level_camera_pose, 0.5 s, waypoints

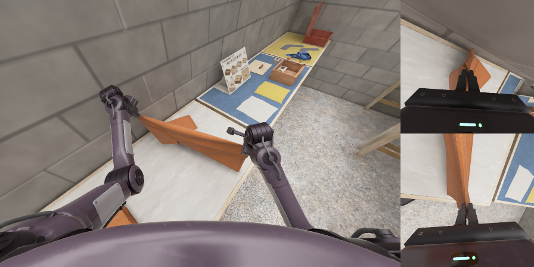R 214 532 334, 13 93 35, 31 -38 87, 4. L -355 532 541, 4 92 38, 32 -38 87, 5. Base. Head 0 52. Camera 784, 0 79 61, 100 0 0
R554633333513593535531462587004 L411633385504592538532462587005 B500500500 E500500

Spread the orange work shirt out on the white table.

R560618349513586549521449584000 L412618385505586551520449583000 E499500
